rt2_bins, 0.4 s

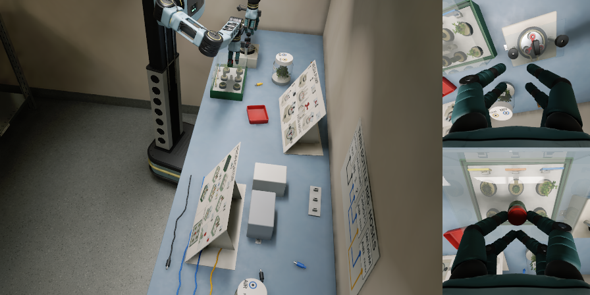R 333 10 169, 0 0 -100, -26 97 0, 24, tips 19 -18 130, 19 22 131, -19 5 130, -19 -6 130. L 342 240 242, 0 0 -100, 0 100 0, 32, tips 18 24 131, 19 -24 131, -19 -24 131, -19 24 131. Base. Camera 990 -1766 1425, -26 65 -71, 92 39 2

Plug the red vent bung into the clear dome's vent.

0 127 128 128 128 128 128 190 128 117 130 128 144 133 128 142 134 128 114 134 128 128 128 128 128 128 182 128 128 128 128 128 128 128 128 128 128 128 128 128 128 128
